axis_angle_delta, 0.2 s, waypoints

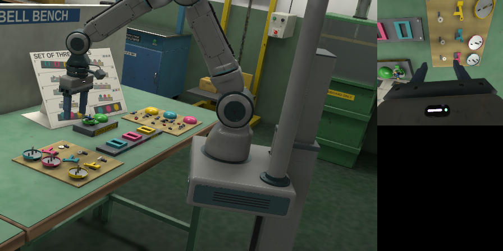R 553 9 128, -1 0 -100, 37 93 -1, 66. Base. Camera 226 1330 595, -2 -95 -32, -99 -3 15

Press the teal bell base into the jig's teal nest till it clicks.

position: 3.3 4.3 -1.7; rotation: 0.29 -0.52 0.81 1.2
base: 0.0 0.0 0.0
